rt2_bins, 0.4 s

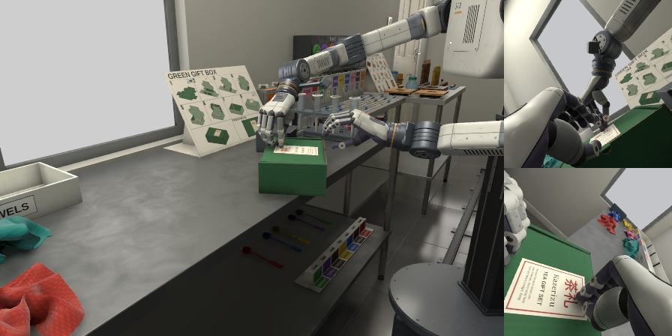R 657 143 94, 9 16 -98, 46 87 18, 0, tips 12 41 120, 24 48 125, 3 49 125, -12 51 122, -27 53 109. L 521 176 115, 78 -32 -53, -49 20 -85, 27, tips 14 -25 124, 21 -67 125, 4 -67 125, -12 -67 122, -28 -70 109. Base. Camera 714 1078 348, 2 -94 -33, -100 -1 -2

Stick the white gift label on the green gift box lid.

0 105 137 139 128 128 128 255 130 146 121 125 117 124 129 123 125 128 128 128 128 128 128 118 184 141 128 128 128 186 128 128 128 128 128 128 128 128 128 128 128 128 128 128 128 128 128 128
